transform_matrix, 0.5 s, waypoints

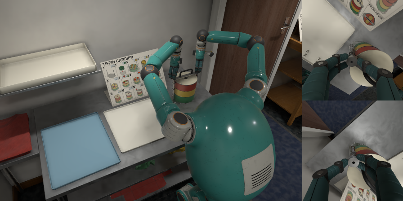R 518 -253 1005, 0 1 -100, -77 64 0, 19, tips 0 -19 145, 12 17 146, -12 18 146. L 532 -77 1005, -1 -1 -100, 56 -83 0, 20, tips 0 19 145, 12 -18 146, -12 -18 146. Base. Camera -462 655 1844, 66 -37 -65, -50 -87 -1
right matrix: -0.639 -0.769 -0.002 0.518 -0.769 0.639 0.005 -0.253 -0.003 0.005 -1.000 1.005; gripper: 0.019; thumb: 0.000 -0.019 0.145; index: 0.012 0.017 0.146; middle: -0.012 0.018 0.146
left matrix: 0.830 0.558 -0.006 0.532 0.558 -0.830 -0.008 -0.077 -0.009 0.003 -1.000 1.005; gripper: 0.020; thumb: 0.000 0.019 0.145; index: 0.012 -0.018 0.146; middle: -0.012 -0.018 0.146
base: 0.000 0.000 0.000

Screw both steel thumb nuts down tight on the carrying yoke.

right matrix: 0.356 -0.935 -0.006 0.519 -0.935 -0.356 0.004 -0.252 -0.006 0.004 -1.000 1.005; gripper: 0.022
left matrix: -0.081 0.997 -0.005 0.533 0.997 0.081 -0.008 -0.075 -0.007 -0.005 -1.000 1.005; gripper: 0.021; middle: -0.012 -0.019 0.146
